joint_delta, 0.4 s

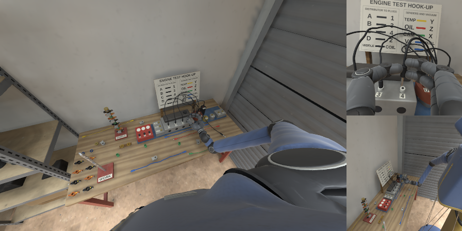R joints 33 55 -98 92 70 -18 147, 759 -431 185, 100 1 1, 1 -100 2, 4, tips 0 -15 157, 15 11 160, -15 13 159. Torso joints 926. Base. Camera 130 -35 1011, 62 -21 -75, -33 -94 0

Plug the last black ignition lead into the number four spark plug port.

R498467521439475500510496t500514492i500487493m500488493 B500500500
